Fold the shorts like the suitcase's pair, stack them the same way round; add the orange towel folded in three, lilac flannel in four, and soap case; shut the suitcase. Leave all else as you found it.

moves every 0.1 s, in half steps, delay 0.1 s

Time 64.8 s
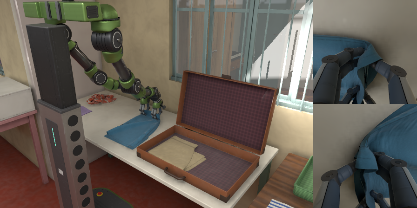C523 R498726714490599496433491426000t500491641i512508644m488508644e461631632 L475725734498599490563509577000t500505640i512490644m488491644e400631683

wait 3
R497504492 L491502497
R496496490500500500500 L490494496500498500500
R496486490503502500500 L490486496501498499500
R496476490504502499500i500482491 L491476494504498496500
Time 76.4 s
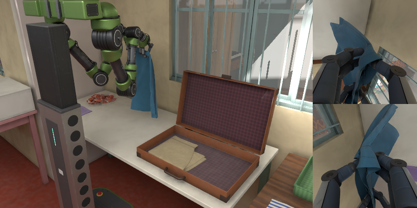C523 R485594698512588545433541438000t500491641i512508643m488508644e454631626 L461590718527591532552458575000t500505640i512490644m488492644e405626673

R497446497e503448503 L497446497e501448501
R499458496e500456494 L497456497e496456499
R499476496
hold
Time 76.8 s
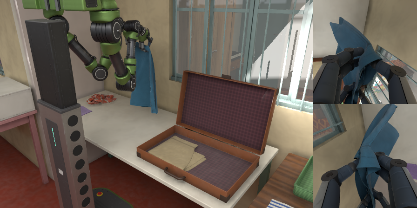C523 R485587698512588545433541438000t500491641i512508643m488508644e454623626 L461583717528591532552458575000t500505640i512490644m488491644e404619673

hold
hold
hold
hold
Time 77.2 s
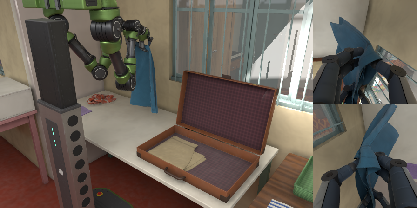C523 R485587698512588545433541438000t500491641i512508643m488508644e454623626 L461583717527591532552458575000t500505640i512490644m488491644e404619673

hold
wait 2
R499498499
hold
hold
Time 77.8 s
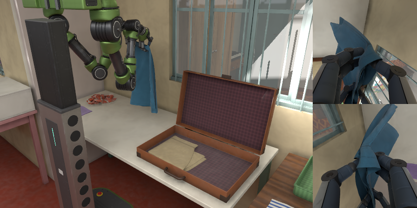C523 R485587698512588545433541438000t500491641i512508643m488508644e454623626 L461583717527591532552458575000t500505640i512490644m488491644e404619673

hold
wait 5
B496494500
B488483500
B479470500
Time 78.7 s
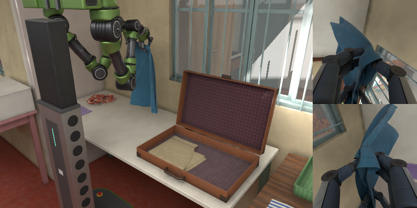C523 R485588696512589545434541437000t500491641i512508643m488508644e455623622 L462584716528591531552458575000t500505640i512490644m488491644e405619670

B472460500
L506492477 B468454500
B468453500
B471457500
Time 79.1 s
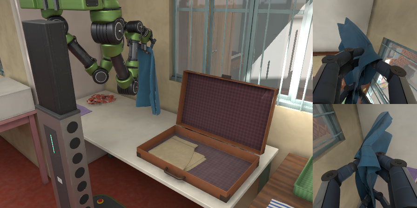C523 R493587667512588546433541438000t500491641i512508643m488508644e461623600 L469582687528590532552458574000t500505640i512490644m488491644e411619647

B476465500
B483477500
B492489500
Rt500523487 B499494500
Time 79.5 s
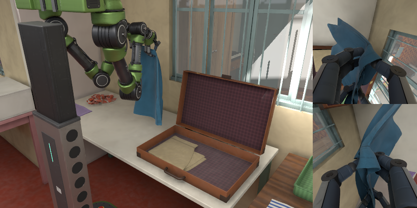C523 R495587658512588545433541438000t500491641i512508643m488508644e464622588 L472583678527591532552458574000t500505640i512490644m488491644e414619635

L493500507500500500500 B501489500
B500478500
Ri500482491 B498466500
Ri500481491 B498456500
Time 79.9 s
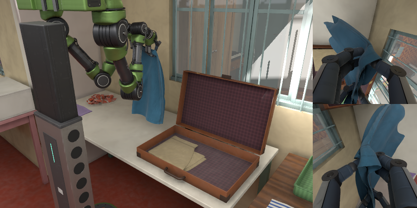C523 R500587656512589545434541437000t500492642i512508644m488508644e471623582 L477584676528591532552458575000t500505640i512490644m488491644e421618629

B497449500
B497444500
Rt500523486m500481490 B497441500
B498440500
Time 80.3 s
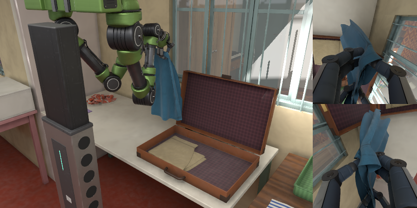C523 R519587637512588545433541438000t500492642i512508644m488508644e488623565 L496583656527591532552458574000t500505640i512490644m488491644e439619613

B498441500
B498443500
B498447500
B498453500
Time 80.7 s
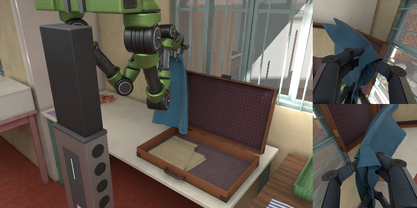C523 R540587619512588545433541438000t500492642i512508644m488508644e507623549 L516583638527591532552458574000t500505640i512490644m488491644e457619596

B498461500
B498470500
B499480500
B500490500
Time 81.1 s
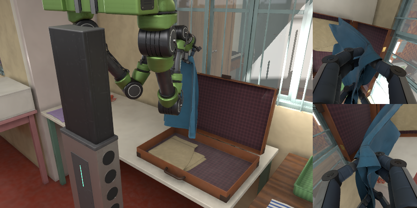C523 R549587610512588545433541438000t500492642i512508644m488508644e517623540 L525583630527591533552458574000t500505640i512490644m488491644e467619587

hold
hold
hold
hold
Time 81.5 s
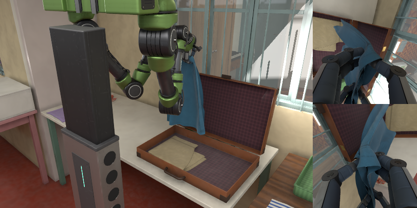C523 R547587612512588545434541437000t500492642i512508644m488508644e517623539 L524583631527591532552458574000t500505640i512490644m488491644e468619586

hold
hold
hold
hold
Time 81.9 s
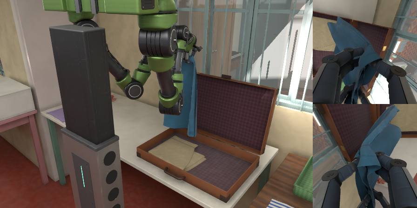C523 R548587610512588545433541438000t500492642i512508644m488508644e518623539 L525583630527591532552458574000t500505640i512490644m488491644e468619586

hold
hold
L497498497
hold
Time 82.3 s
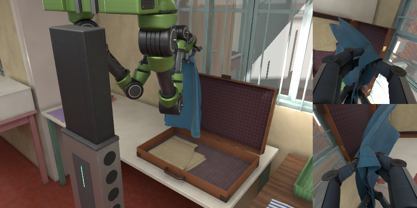C523 R548587611512588545434541438000t500492642i512508644m488508644e518623539 L525583631527591532552458574000t500505640i512490644m488491644e468619586

hold
hold
hold
hold
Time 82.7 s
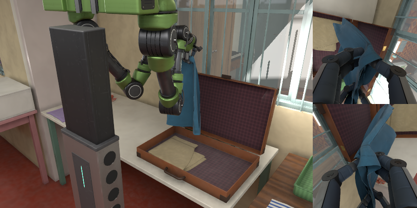C523 R548587611512588545433541438000t500492642i512508644m488508644e518623539 L525583630527591532552458574000t500505640i512490644m488491644e468619586

hold
hold
hold
hold
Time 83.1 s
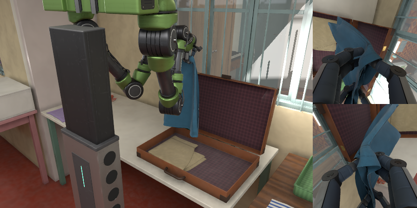C523 R548587611512588545433541438000t500492642i512508644m488508644e518623539 L525583630527591532552458574000t500505640i512490644m488491644e468619586

hold
hold
hold
hold
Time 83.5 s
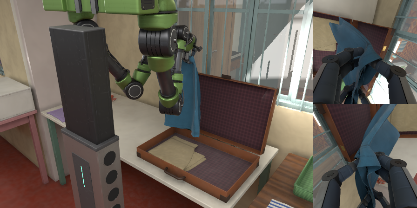C523 R548587611512588545433541438000t500492642i512508644m488508644e518623539 L525583630527591532552458574000t500505640i512490644m488491644e468619586

hold
hold
hold
hold
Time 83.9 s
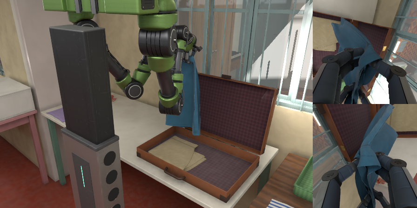C523 R548587611512588545433541438000t500492642i512508644m488508644e518623539 L525583630527591532552458574000t500505640i512490644m488491644e468619586

hold
hold
hold
hold
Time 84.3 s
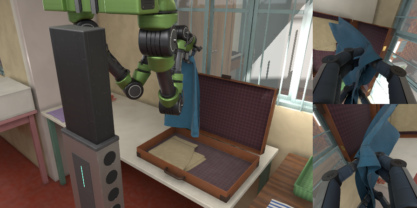C523 R548587611512588545433541438000t500492642i512508644m488508644e518623539 L525583630527591532552458574000t500505640i512490644m488492644e468619586

hold
hold
hold
hold
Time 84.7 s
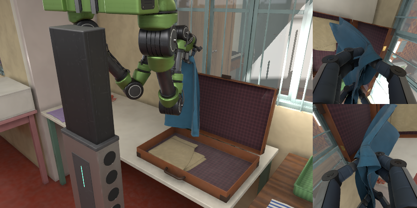C523 R548587611512588545433541438000t500492642i512508644m488508644e518623539 L525583630527591532552458574000t500505640i512490644m488491644e468619586

hold
hold
hold
hold
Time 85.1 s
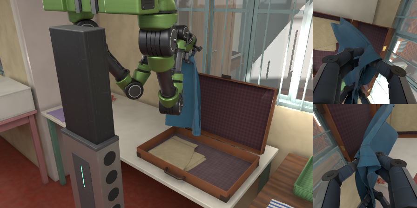C523 R548587611512588545433541438000t500492642i512508644m488508644e518623539 L525583630527591532552458574000t500505640i512490644m488491644e468619586

hold
hold
hold
hold
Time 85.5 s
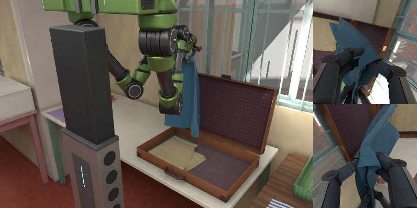C523 R548587611512588545433541438000t500492642i512508644m488508644e518623539 L525583630527591532552458574000t500505640i512490644m488491644e468619586

hold
R504502499 L504504499
R510510499 L511510500
R520518500499500501500 L520520500499500501500
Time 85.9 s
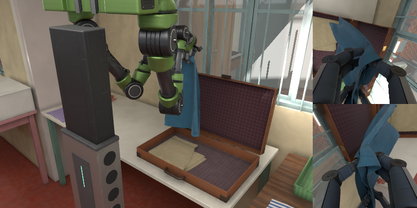C523 R549588611512588545433541438000t500492642i512508644m488508644e518623538 L526584631527591532552458574000t500505640i512490644m488492644e467619586

R527526498 L527526498
R528530497497500503500 L528532497499500501500
R528534494 L530536496499502501500
R525534494499500501500 L525536494499502501500
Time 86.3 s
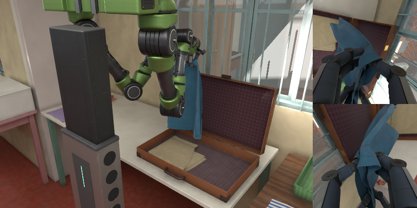C523 R554593611511589544433539437000t500492642i512508644m488508644e519625534 L531590631526591531553460575000t500505640i512490644m488492644e466620584

R523536494499500501500 L523538494
R518538493 L518540493499500501500
R516540493499502501500 L516542493497500500500
R510542493497502503500 L511542494496502501500
